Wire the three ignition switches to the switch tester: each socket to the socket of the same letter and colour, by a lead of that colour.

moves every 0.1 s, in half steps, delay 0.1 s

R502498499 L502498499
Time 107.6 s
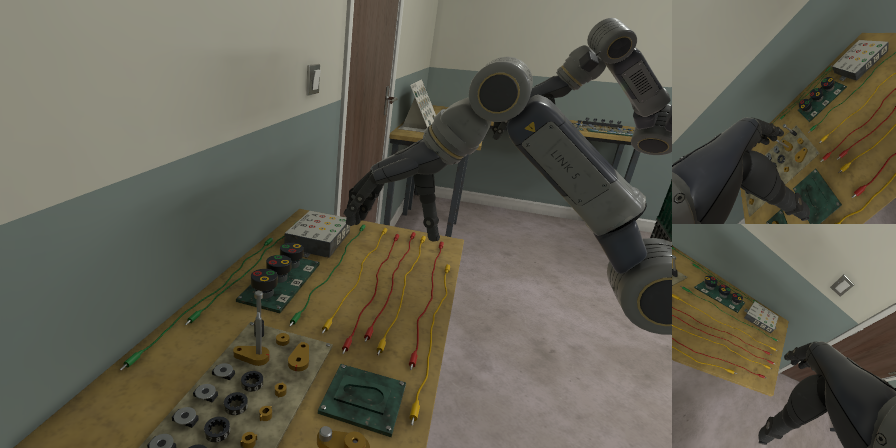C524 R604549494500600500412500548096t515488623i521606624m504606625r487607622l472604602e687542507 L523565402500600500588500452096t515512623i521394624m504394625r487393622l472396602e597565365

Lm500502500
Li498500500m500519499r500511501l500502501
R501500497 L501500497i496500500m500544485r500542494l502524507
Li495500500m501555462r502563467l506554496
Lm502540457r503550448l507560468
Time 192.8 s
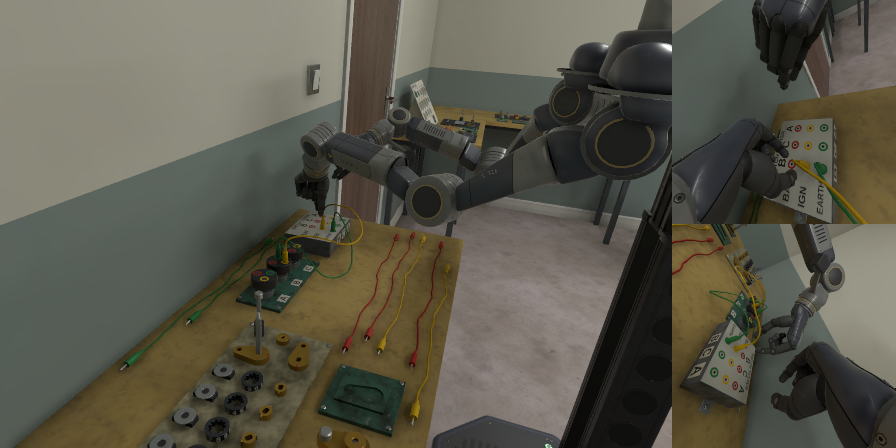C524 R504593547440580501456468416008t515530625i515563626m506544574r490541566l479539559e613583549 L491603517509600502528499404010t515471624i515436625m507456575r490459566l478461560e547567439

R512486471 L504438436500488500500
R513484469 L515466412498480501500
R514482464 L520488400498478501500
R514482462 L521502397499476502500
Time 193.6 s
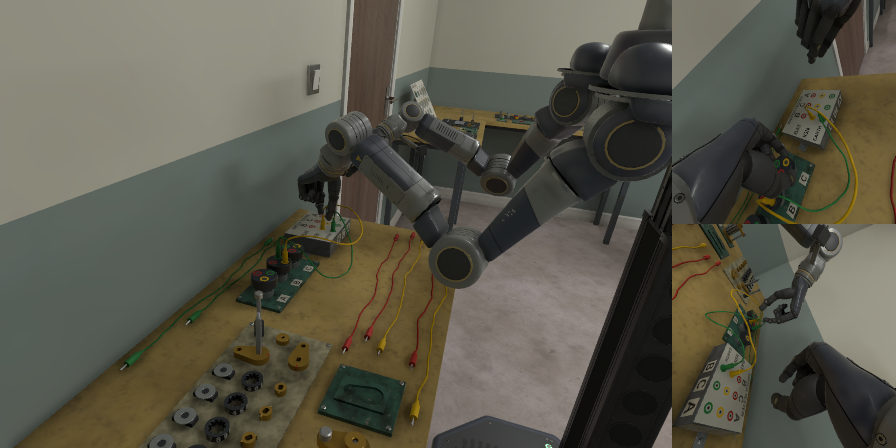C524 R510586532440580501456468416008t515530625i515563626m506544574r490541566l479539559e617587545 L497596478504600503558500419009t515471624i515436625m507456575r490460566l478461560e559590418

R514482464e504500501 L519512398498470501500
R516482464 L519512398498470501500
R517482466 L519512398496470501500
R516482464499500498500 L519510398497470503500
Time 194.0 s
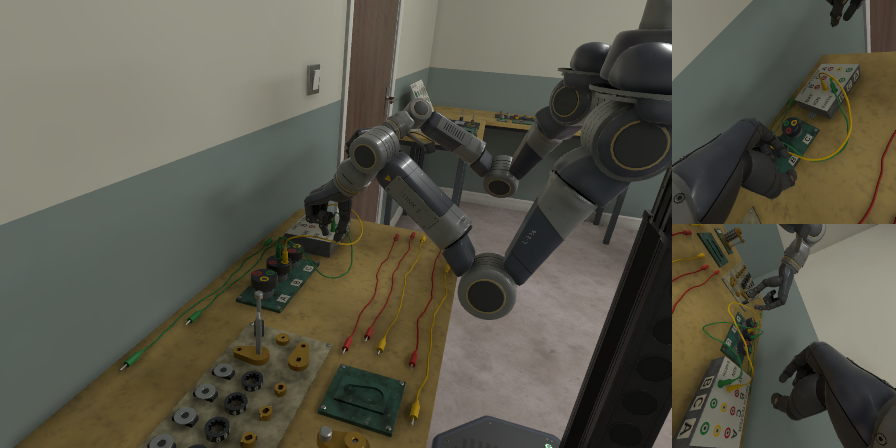C524 R513582525440580501456468416008t515530625i515563626m506544574r490541566l479539559e618587545 L501598455502600503575500434009t515471624i515436625m507456575r490460566l478461560e570597410

R513484467 L520510400499470502500
R513484467500500500500 L520510400498472501500
R512486471 L520512400496472501500
R513486473 L518516402499474502500
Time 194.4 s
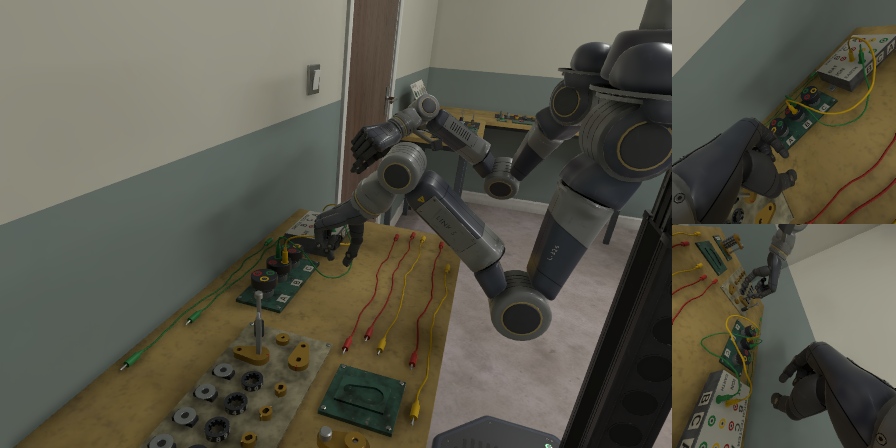C524 R515579518440580501455468417008t515530625i515563626m506544574r490541566l479539559e618588544 L505601433500600502588501453009t515471624i515436625m507456575r490460566l478461560e582601405

R511488476 L518528407499476502500
R510488478 L517540413498478501500
R509490481 L514552431498484501500
R507492483 L511558453498490501500
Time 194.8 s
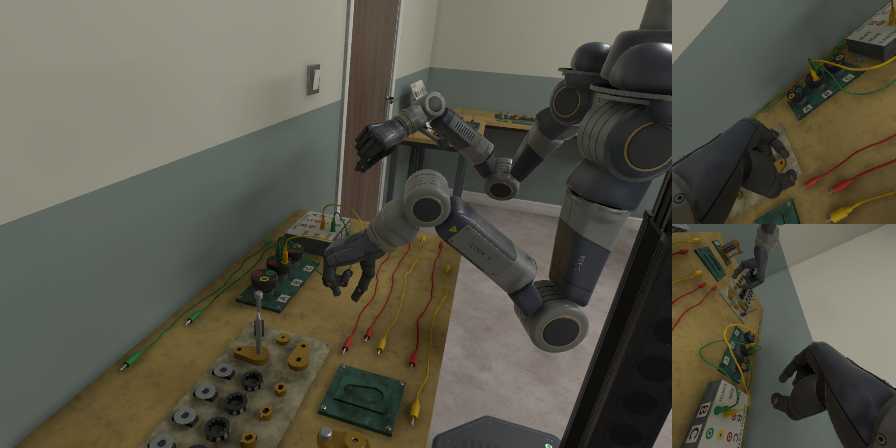C524 R517577514440580501455468416008t515530625i515563626m506544574r490541566l479539559e618588543 L508608416499600501594502467009t515471624i515436625m507456575r490460566l478461560e592603403

R506492486 L507554475
R507492489 L503544489
R505496494 L501524496
hold
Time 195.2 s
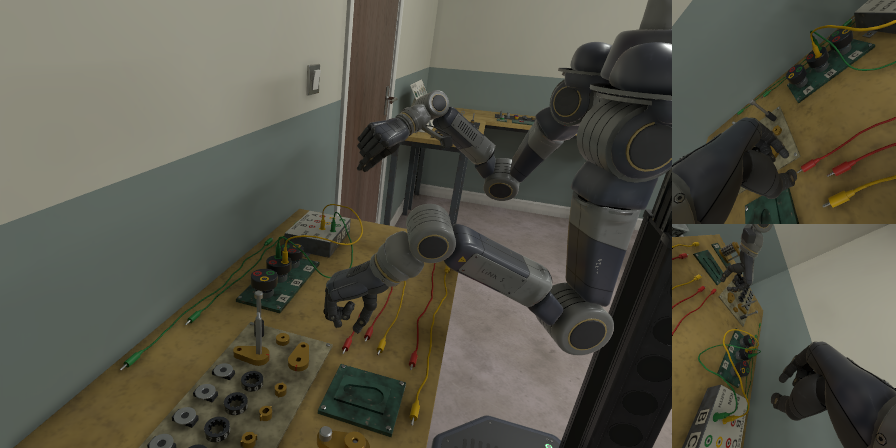C524 R518575511440580501455468416008t515530625i515563626m506544574r490541566l479539559e617588543 L509619411499600501595501469009t515471624i515436625m507456575r490460566l478461560e601604402

hold
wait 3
L501502502
R502498501
L502500501
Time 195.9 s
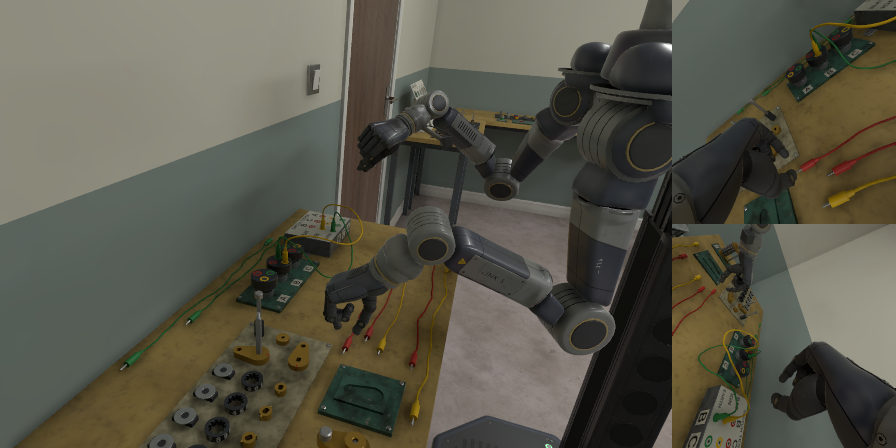C524 R518575511440580501455468416008t515530625i515563626m506544574r490541566l479539559e618588543 L508619411499600501595501469009t515471624i515436625m507456575r490460566l478461560e602604402

hold
hold
L503518503
L504536507
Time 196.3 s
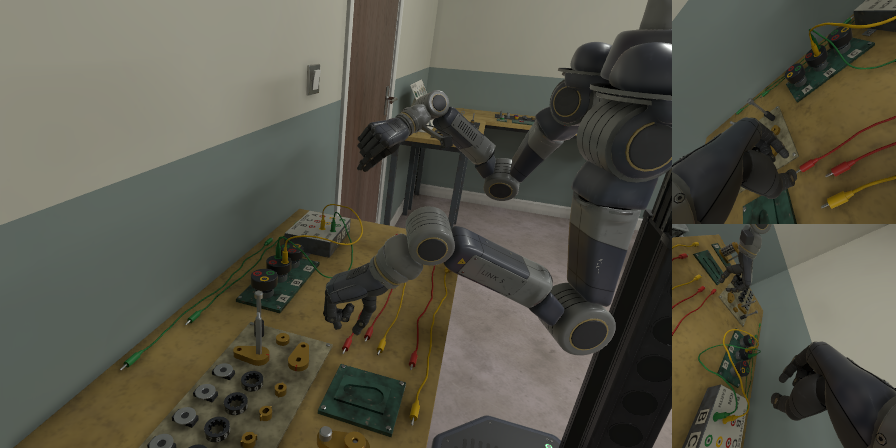C524 R518575511440580501455468417008t515530625i515563626m506544574r490541566l479539559e618588543 L508620411498600501595502470009t515471624i515436625m507456575r490460566l478461560e602604402

L504540507501498502500
L504538505
L503532503
L502522499
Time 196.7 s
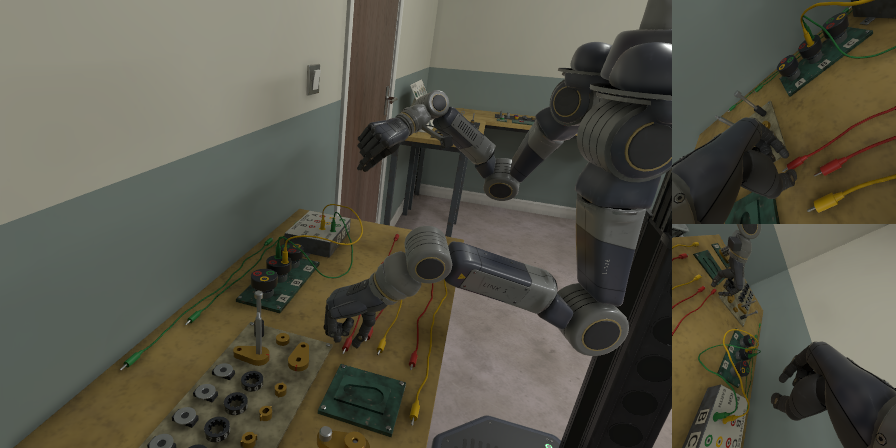C524 R518575511440580501455468416008t515530625i515563626m506544574r490541566l479539559e618588543 L509629413498600501595502470009t515471624i515436625m507456575r490460566l478461560e607603402

hold
hold
hold
Lt500497500i500504500
Lt500496500i500505500
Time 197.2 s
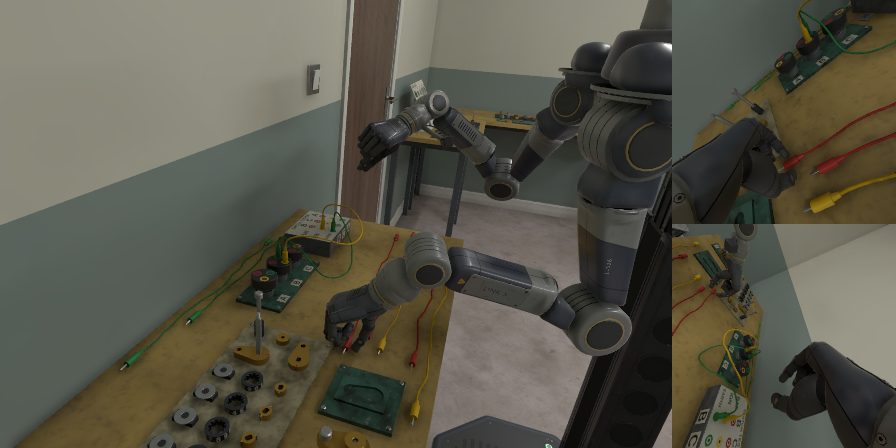C524 R518575511440580501455468416008t515530625i515563626m506544574r490541566l479539559e618588543 L509630413498600501595502470009t515470624i515437626m507456575r490460566l478461560e608603402

Li501505500
Lt500496500i501505500
Lt500496500i501505500
Lt499496500i500505500
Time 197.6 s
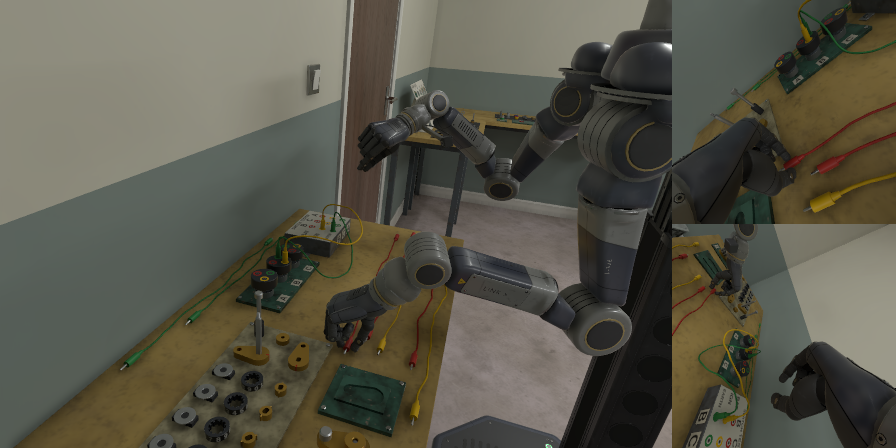C524 R518575511440580501455468416008t515530625i515563626m506544574r490541566l479539559e618588543 L509630413498600501595502470003t515468624i516443626m507456575r490460566l478461560e608603402

Lt500499499i500502499
Lt500494498i501506497m500500499r500500499l501500499
Lt501490497i502510496m500500497r500500497l501500497
Lt501487496i502511496
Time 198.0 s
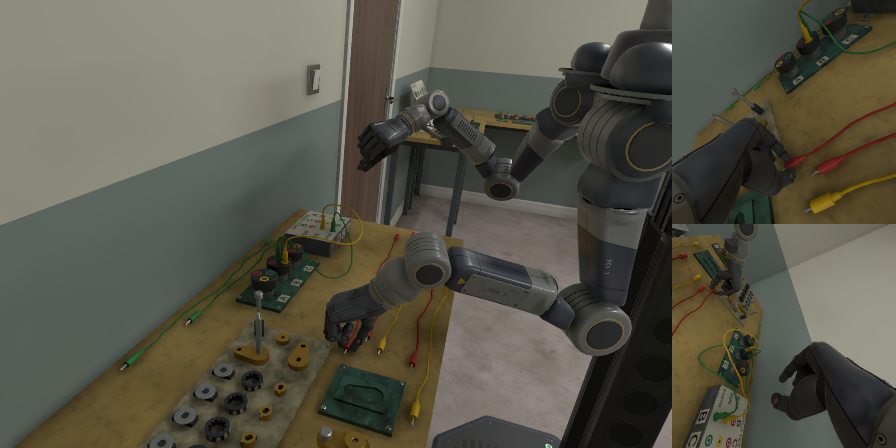C524 R518575511440580501455468417008t515530625i515563626m506544574r490541566l479539559e618588543 L509630413498600501595502470002t515467624i516445625m507456574r490460565l479461559e608603402

Li501510497m500500497r500500497l501500497
Lt501489497m500500497r500500497l501499497
R501500498 L500496500m500500497r500500497
R498498492 L502478499i502510496m500500497r500500497l500500498
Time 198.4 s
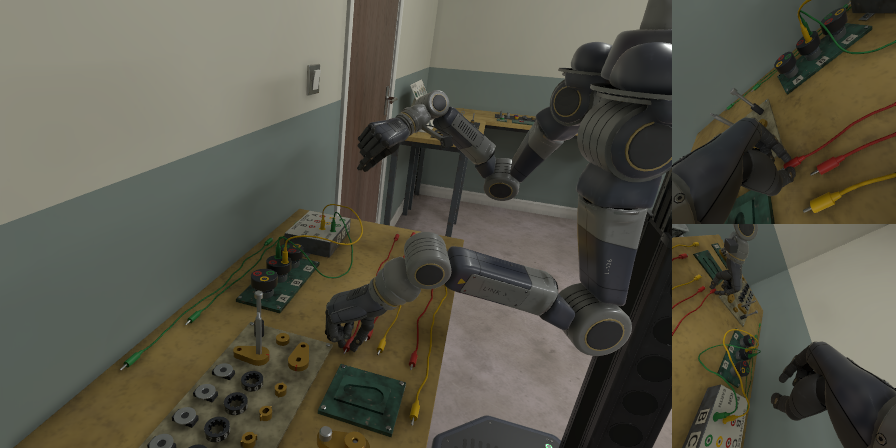C524 R518575511440580501455468417008t515530625i515563626m506544574r490541566l479539559e618588543 L509630413498600501595502470001t515466624i516445625m507456570r490460561l479461555e608603402

R492494488 L502452499m500500497r500500497l500500498
R488492483 L501430504504504499500
R487492479 L499418511510508497500m500500497r499499498l500499498
R484492476 L495422518519514494500
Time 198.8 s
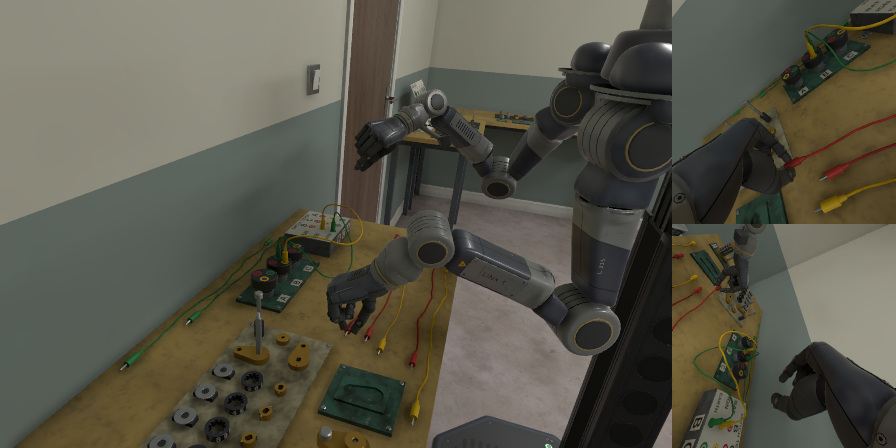C524 R516574508440580501455468416008t515530625i515563626m506544574r490541566l479539559e614587543 L509616415499600504595503467001t515466624i517445625m507456566r490460558l479460553e600604402

R480490475 L493434525527520494500m500500497l500499499
R476488470 L493444531529522493500t502489497m500499498r500499499l500499499
R475486466 L493454538529524491500
R476488463 L491462540529524491500
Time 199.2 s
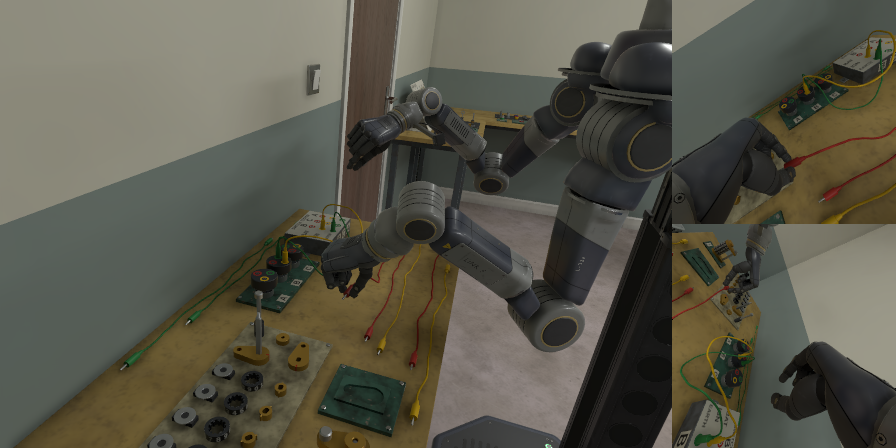C524 R511572502441580501455468416008t515530625i515563626m506544574r490541566l479539559e610585544 L508605421505597522589505455001t515466624i517445625m507455563r490459557l478459551e589603403

R474488464e465480502 L490468543529522491500r500498499
R474488462 L491472545529522493500
R476488461 L491478547529522493500
R476490461 L491482547527522494500
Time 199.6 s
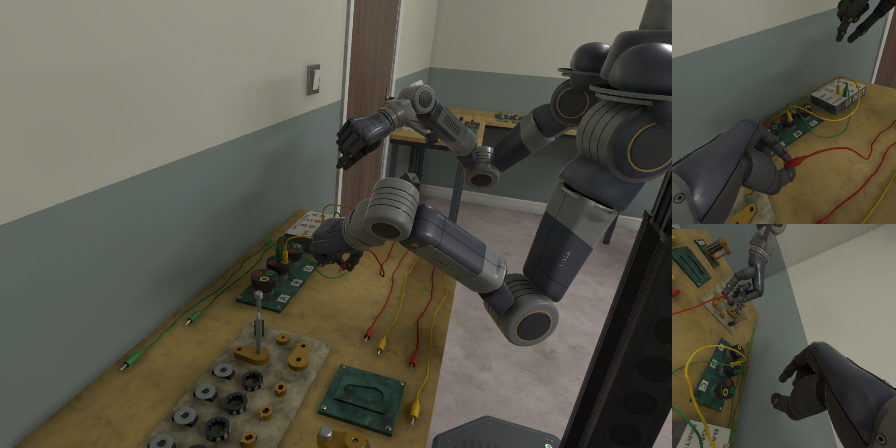C524 R505570494441580501455468416008t515530625i515563626m506544574r490541566l479539559e602581544 L505598432517590541580512442001t515466624i517445625m507455563r490457556l478459551e579601403

R476492461 L489484547527522494500
R478494461 L489484547529522491500
R480498462 L489484547529522491500
R485504463 L490486549529522493500
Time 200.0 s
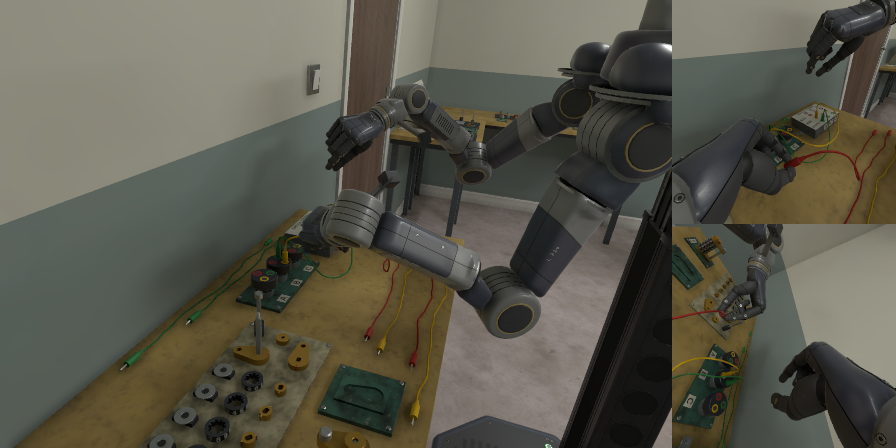C524 R499569485441580501455468416008t515530625i515563626m506544574r490541566l479539559e594578541 L503594443530578555570520432001t515466624i517445625m507455563r490457556l478459551e571598404

R490508466 L489486553529522493500
R498514471 L489484553527522494500
R504520478 L490482555527522494500
R507520483 L489482560529522493500
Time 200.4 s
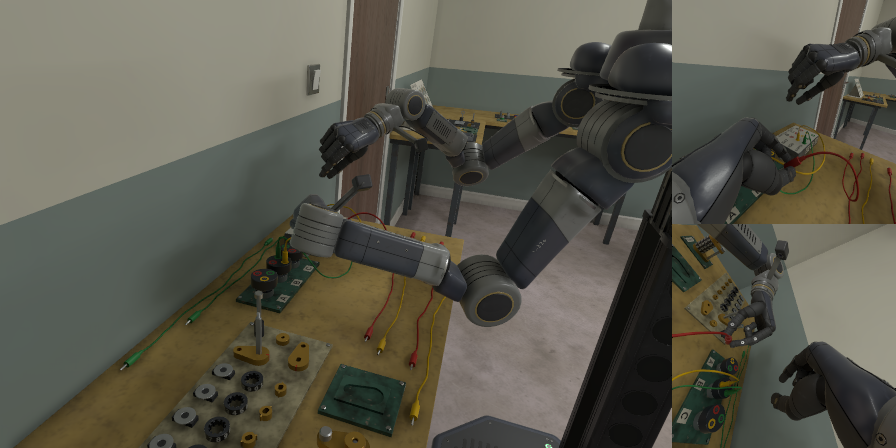C524 R497571478441581501455468416008t515530625i515563626m506544574r490541566l479539559e591578538 L501590455545563563559532426001t515466624i517445625m507455563r490457556l478459551e564595407

R509516489 L488482562527522494500
R510516493 L490484555523518493500
R509514495 L493486544517512495500
L497492524
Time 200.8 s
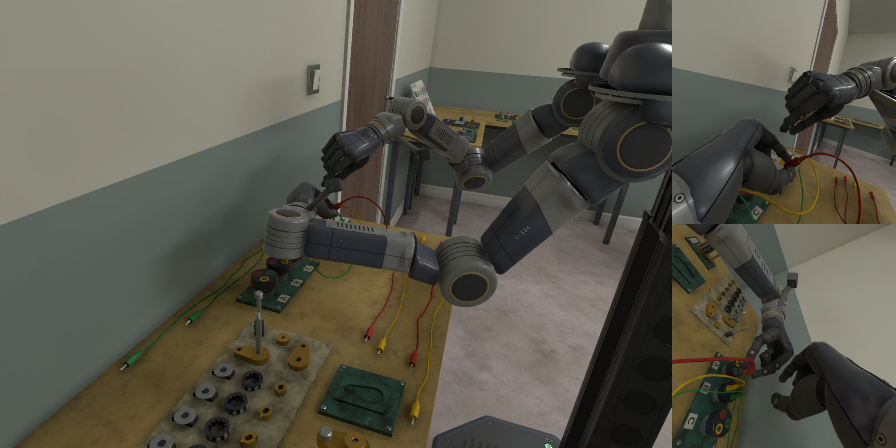C524 R498576476440580501455468416008t515530625i515563626m506544574r490541566l479539559e593580536 L498586468558547566550544425001t515466624i517445625m507455563r490457556l478459551e556589411

L502496506502502499500
L504498499500500500500
hold
L502500499
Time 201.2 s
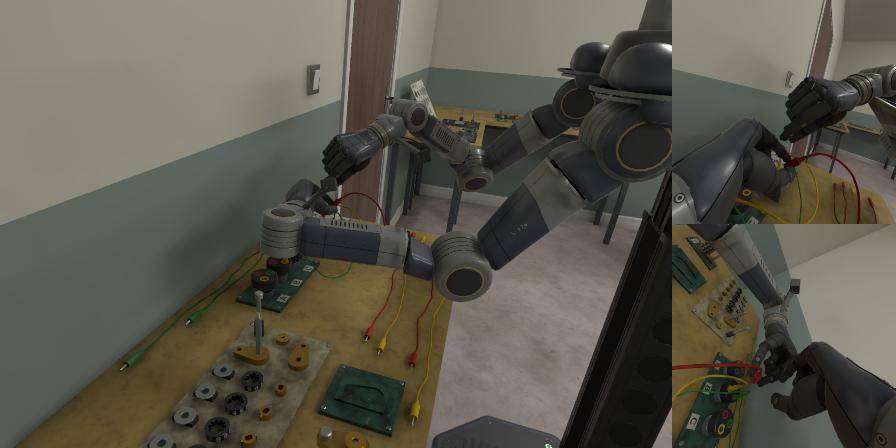C524 R498576476440580501455468416008t515530625i515563626m506544574r490541566l479539559e594581536 L498585470559546566549545425001t515466624i517445625m507455563r490457556l478459551e554587413

hold
hold
R504500499
R514506492501502504500
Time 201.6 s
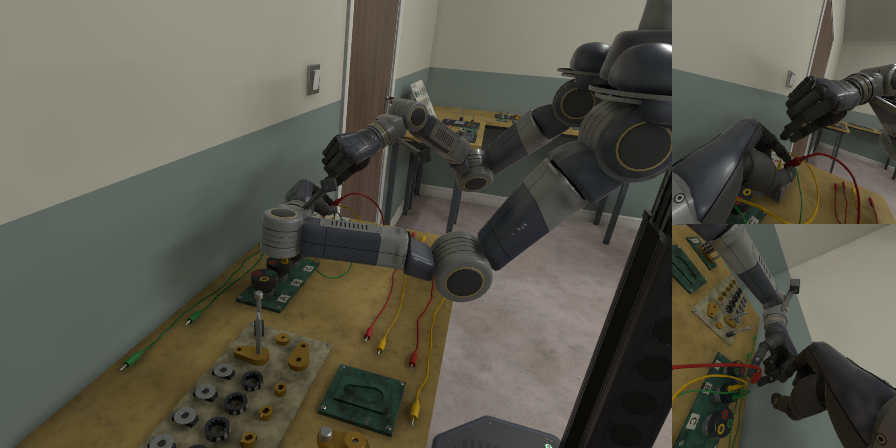C524 R498576476440580501455468416008t515530625i515563626m506544574r490541566l479539559e593581536 L498585470559546566549545425001t515466624i517445625m507455563r490457556l478459551e554587413

R524514482501502510500
R529516479501500510500
R527516479500500508500
R520514483502500506500
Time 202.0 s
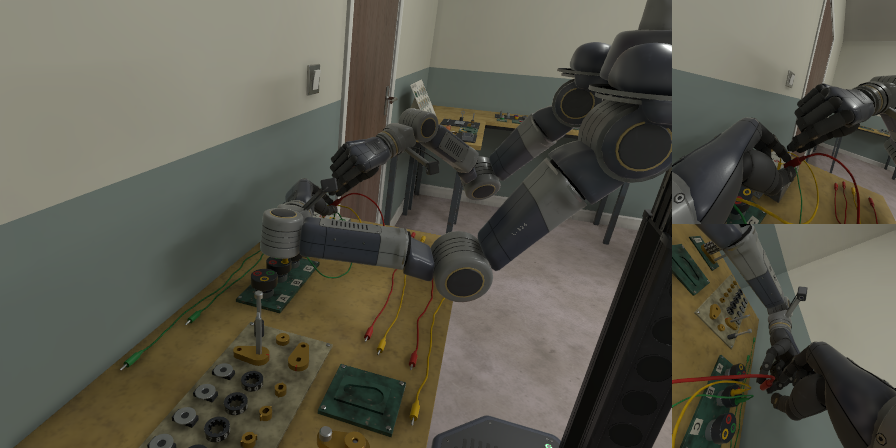C524 R503579472435576502457466417008t515530625i515563626m506544574r490541566l479539559e600587532 L498585470559546566549545425001t515466624i517445625m507455563r490457556l478459551e554587413

R515510489 Lt503489497i501509497l500499500
R509506495
R504502499
hold
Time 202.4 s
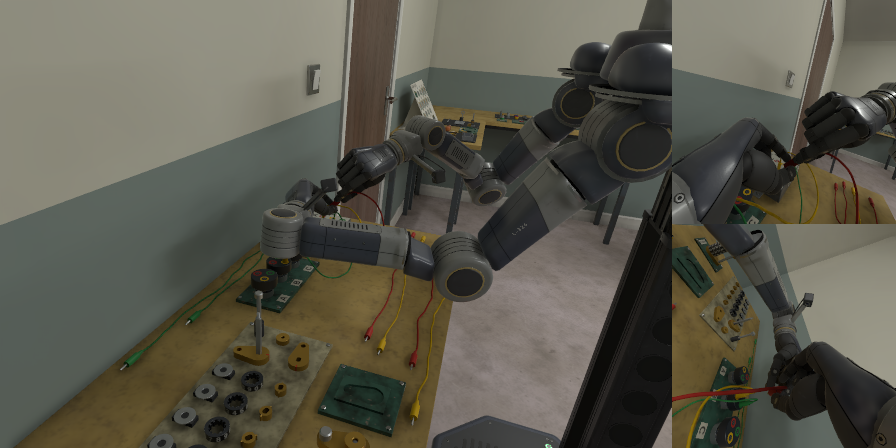C524 R505581470435576503457466416008t515530625i515563626m506544574r490541566l479539559e602589531 L498585470559546566549545425001t516466624i516444626m507455563r490457556l478458551e554587413

hold
Rt500507500i501494500
hold
Rt500506500i501494500
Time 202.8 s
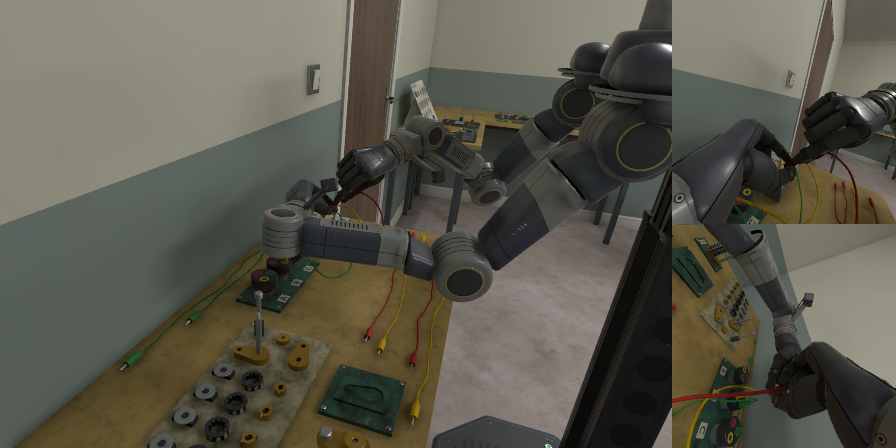C524 R505581470435576503457466416001t515535625i516559626m506544574r490541566l479539559e601589531 L498585470559546566549545425001t516465624i516444626m507455563r490457556l478458551e554587413

Rt500506500i501494500
Rt500503500i501494500
Rt500503499 Lt501490497i502511496
Rt500507497i500495497m500500499r500500499l500500499
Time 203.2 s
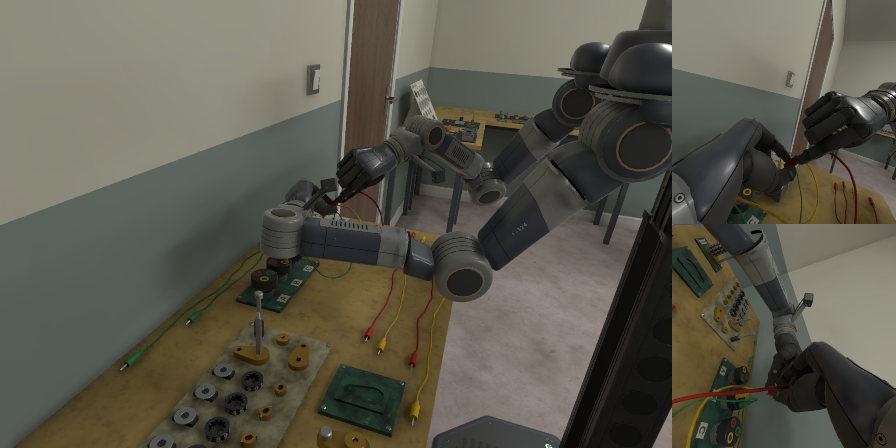C524 R505581470435576503457466416000t515537625i517555626m506544574r490541566l479539559e601589531 L498585470559546566549545425001t516465624i516444626m507455563r490457556l478458551e554587413

Rt500509497i500494497m500500497r500500497l500500497
hold
Ri501494499m500500497r500500497l500500498
Rt501506499m500500497r500500497l500501498
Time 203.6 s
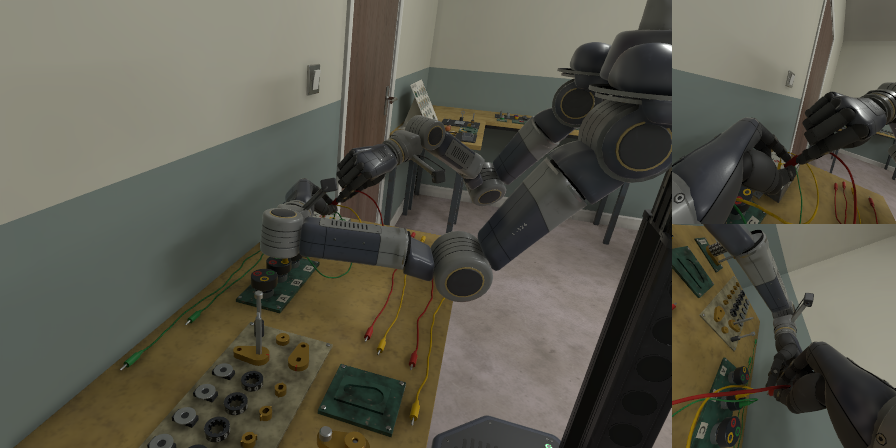C524 R505581470435576503457466416000t515539624i516554626m506544572r490540563l479540557e601589531 L498585470559546566549545425001t516465624i516444626m507455563r490457556l478458551e554587413

Rm500500497r500501498
Ri501494498
Lt500492498i501508497
Rt500507498i501494498 Lt500497499i500503499
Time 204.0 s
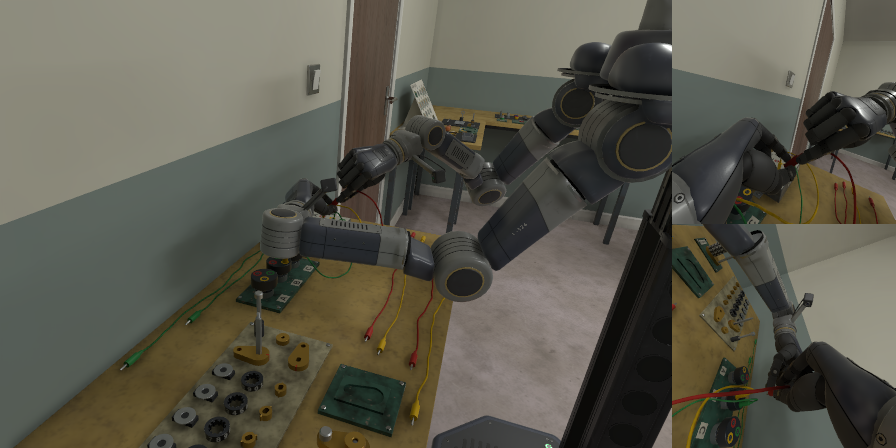C524 R505581470435576503457466416000t515539625i517553626m506544568r490541561l478541555e602589531 L498585470559546566549545425001t516465624i516444626m507455563r490457556l478458551e554587413

Lt500501500i500499500
Lt500502500i500498500
Lt500504500i500497500
Lt500504500i500497500
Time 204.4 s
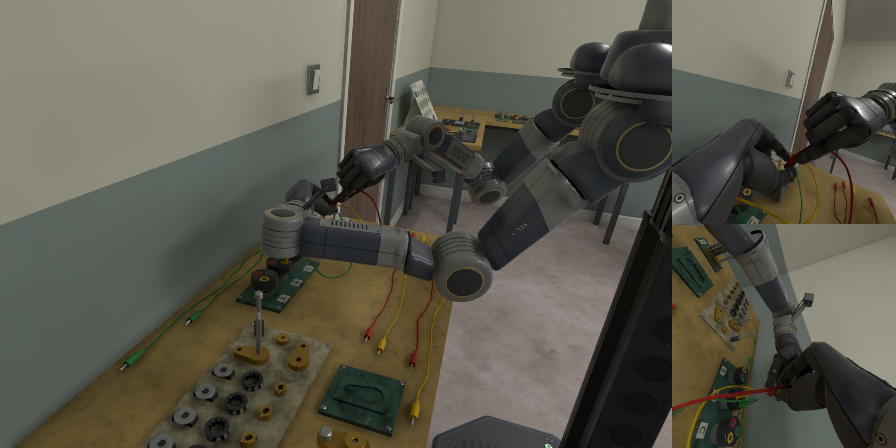C524 R505581470435576503457466416000t515541625i517551625m506544568r490541561l478541555e602589531 L498585470559546566549545425004t516467624i516442626m507455563r490457556l478458551e554587413

Li500497500
Lt500499500
Lt500499500
hold
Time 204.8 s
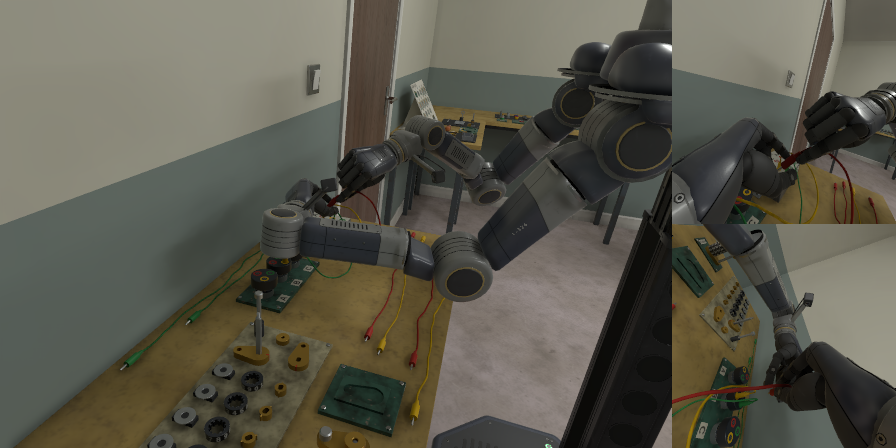C524 R505581470435576503457466416000t515541625i517552626m506544568r490541561l478541555e601589531 L498585470559546566549545425008t516469624i516438626m507455563r490457556l478458551e554587413

L499496498
L484488482
R500498500499502498500 L469480466501500502500i499498500m500500502r500501502l500501501
R484500496496510493500 L462480459498500513500m500502504r500503503l501502503
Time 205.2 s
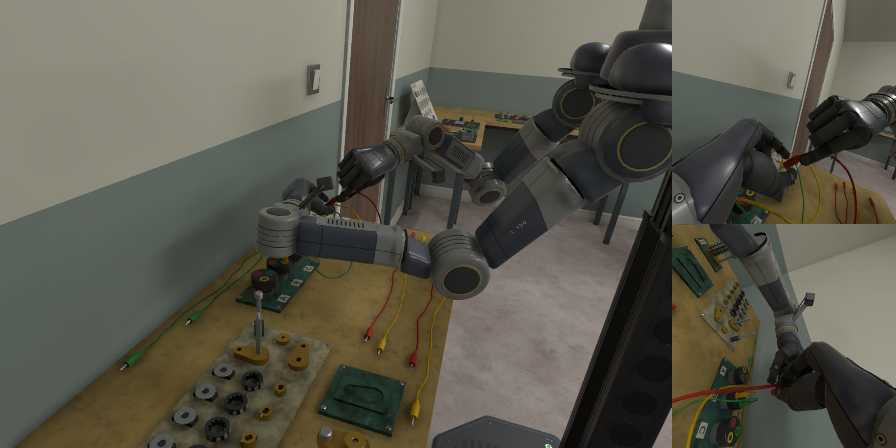C524 R505581470435576503457466417000t515541625i517552626m506544568r490541561l478541555e601589531 L494583466559546567549546425008t516469624i516438626m507455564r490457556l478458551e550584411

R467504495492518488500t501506498 L463484461493500525500t499500500m500501507r500502506l501502506
R461504495489522485500t501505498r500500499 L467492466491500532500m500500505r500500505l500501504
R461502495488524483500 L473498473490500535500m499499504r500500503
R463500495488524483500 L477502478490500535500r500500502l500500502
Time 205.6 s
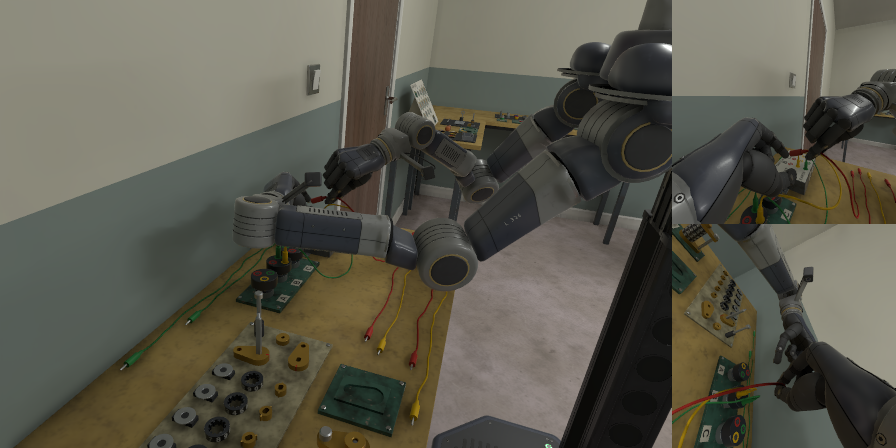C524 R498582470444582506442466426000t515541624i517552626m506544568r490541561l478541555e595586529 L487582459549559564539550423008t515469624i515436626m507456570r490459562l478460556e545580408

R463500497488524483500 L475504480492500534500m500500502r500500502
R466500498488526483500 L477508480491500532500m500500502r500500502
R465502496488526483500e461470481 L478508482490500535500m500500502r500500502l501500501
R467502495488524483500 L478508484490500535500
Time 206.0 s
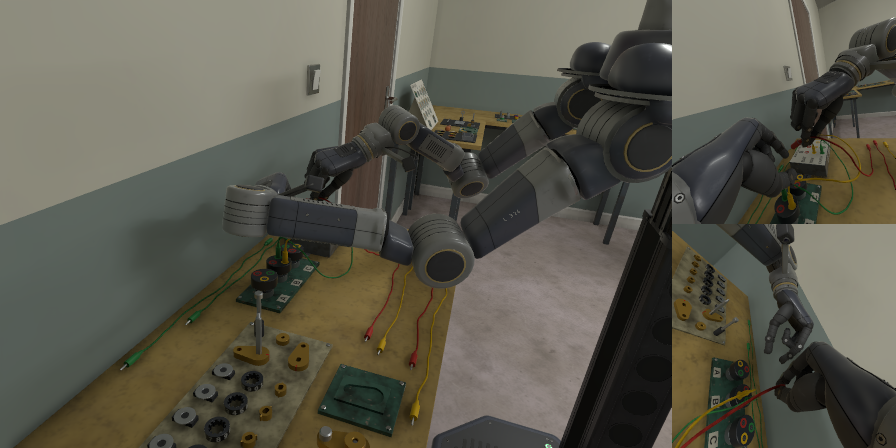C524 R489583468459591508423470444000t515542624i517552625m506544568r490541560l478540555e584579522 L479585454529576558524553419008t515469624i515436626m506456573r490459565l478460558e542576405

R468500499488524483500 L480508483492500534500m500500501r500501501l500500501
R468502499488526483500 L480508483492500534500m500501501l500501501
R466504498488526483500 L481508485492500534500
R466506498488524483500 L480508483490500535500
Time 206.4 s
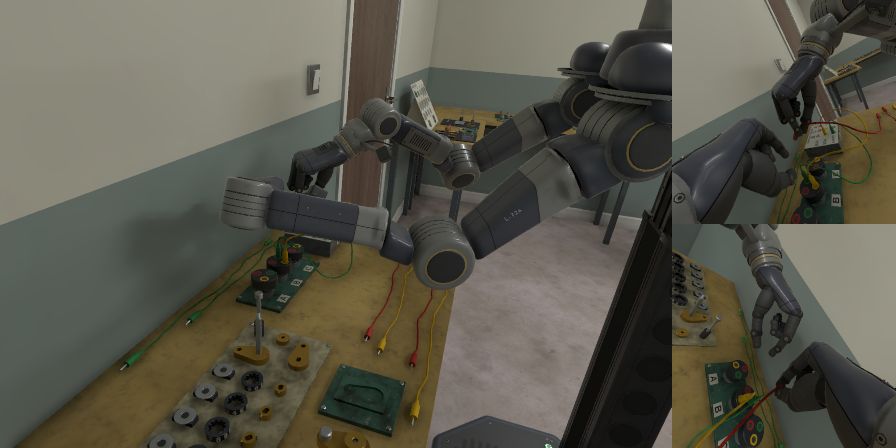C524 R482584468472596506411477460000t515542624i517552625m506544568r490541560l478540555e578574518 L474587450511584553512552415008t515469624i515436626m506456574r490460566l478461559e542576403

R468508499488524483500 L480510483490500535500
R468512499488524483500 L480510483492500534500
R468516499488526483500 L480510483491500532500
R470522499488526483500 L480510483491500532500
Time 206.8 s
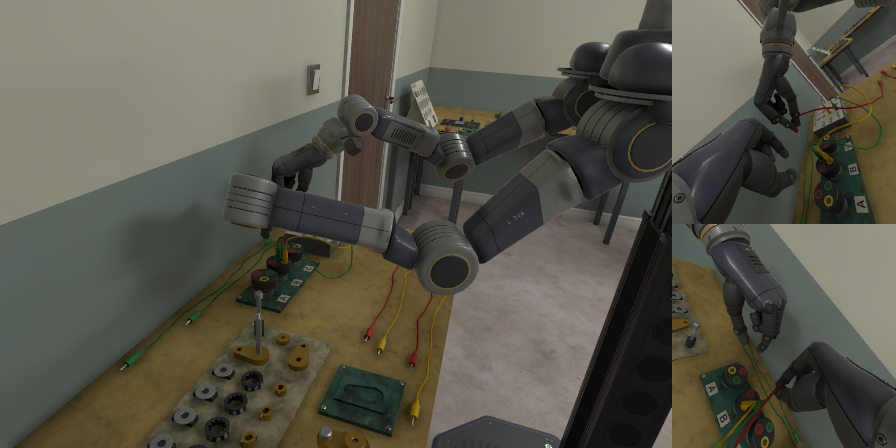C524 R475587467487599501403488479000t515542624i517552625m506544568r490541560l478540555e571567511 L468590446488588547499547412008t515469624i515436626m506457574r490460566l479461559e543577401

R475528499489524485500 L478510482490500535500
R479536500490520486500 L475514480490498535500
R485544500493516490500 L475514480492500534500
R494544502 L475512480493500531500
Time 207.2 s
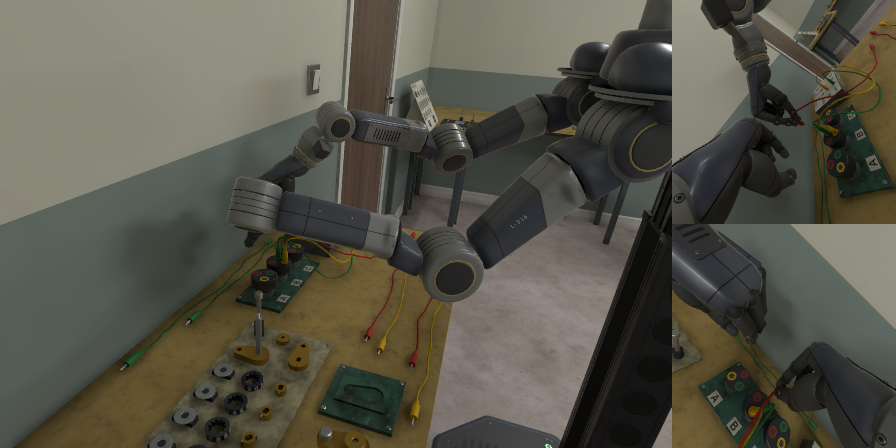C524 R469595467499600494400499497000t515542624i517552625m506544568r490541560l478540555e567560504 L461593441466585540488539409008t515469624i515436626m506457574r490460566l479461559e544579400

R501538502498502501500 L478512482493500525500
R504522501 L486508490494500514500
hold
hold
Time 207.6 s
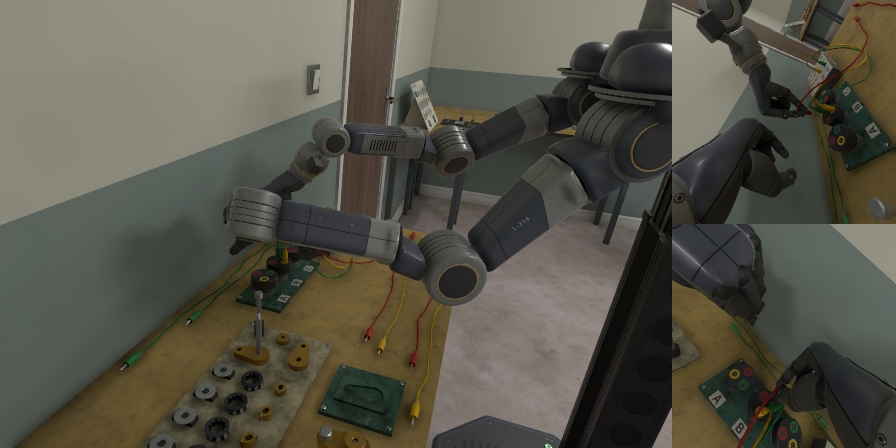C524 R468602466500600493400500499000t515542624i517552625m506544568r490541560l478540555e567561502 L456595437453580537482532407008t515469624i515436626m506457574r490460566l479461559e545580398

hold
hold
hold
R503496503 L505498503
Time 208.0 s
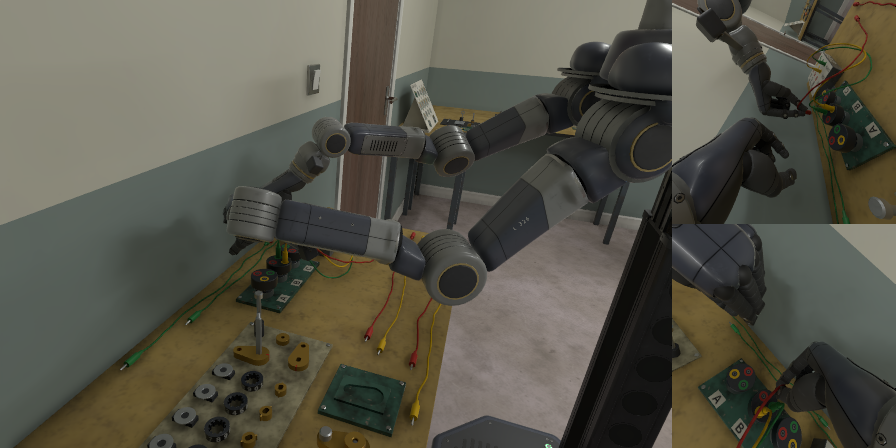C524 R469602466500600493400500499000t515542624i517552625m506544568r490541560l478540555e567561502 L456595437453580537482532407008t515469624i515436626m506457574r490460566l479461559e545580398

L506496505501500502500
L505496503
L504498501
hold
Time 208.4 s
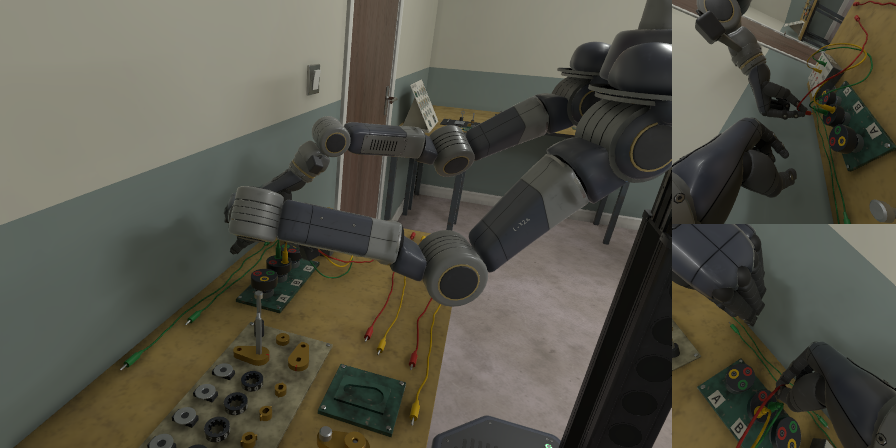C524 R468602467500600493400500499000t515542624i517552625m506544568r490541560l478540555e567561502 L456595438452580537482532407008t515469624i515436626m506457574r490460566l479461559e546580399

R504494501
R505478503 L508494498
R505456503 L515490493e503504489
R502434501 L519486488
R504420501 L524484484
